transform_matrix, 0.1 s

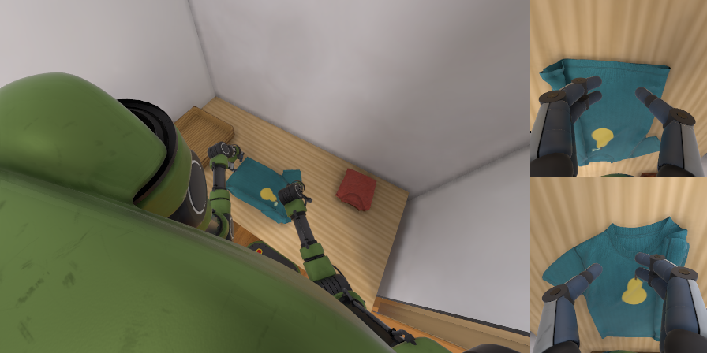R 431 91 85, 5 0 -100, -100 1 -5, 46, tips 0 -32 145, 12 31 146, -12 31 146. L 435 453 87, 5 0 -100, 100 -1 5, 46, tips 0 32 145, 12 -31 146, -12 -31 146. Base. Camera 86 37 960, 38 25 -89, 55 -84 0
right matrix: -0.010 -0.999 0.045 0.431 -1.000 0.010 0.000 0.091 0.000 -0.045 -0.999 0.085; gripper: 0.046; thumb: 0.000 -0.032 0.145; index: 0.012 0.031 0.146; middle: -0.012 0.031 0.146
left matrix: 0.013 0.999 0.049 0.435 1.000 -0.013 -0.003 0.453 -0.003 0.049 -0.999 0.087; gripper: 0.046; thumb: 0.000 0.032 0.145; index: 0.012 -0.031 0.146; middle: -0.012 -0.031 0.146
base: 0.000 0.000 0.000

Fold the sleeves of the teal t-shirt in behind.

right matrix: -0.010 -1.000 0.020 0.466 -1.000 0.010 0.004 0.090 -0.004 -0.020 -1.000 0.077
left matrix: 0.013 1.000 0.023 0.469 1.000 -0.013 0.001 0.454 0.001 0.023 -1.000 0.078; gripper: 0.047; thumb: 0.000 0.033 0.145; index: 0.012 -0.032 0.147
